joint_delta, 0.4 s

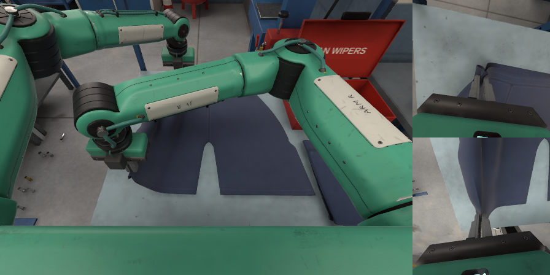R joints 87 -8 -89 105 -95 88 -68, 344 191 129, 0 7 -100, 1 -100 -7, 4. L joints 96 14 -113 62 101 -71 45, 758 101 80, 10 1 -100, 0 -100 -1, 8. Torso joints 609. Base. Head 0 55. Camera 129 2 569, 57 0 -82, 0 -100 0

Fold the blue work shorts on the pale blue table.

R513597551596547510500501 L516473509508483496538498 B500500500
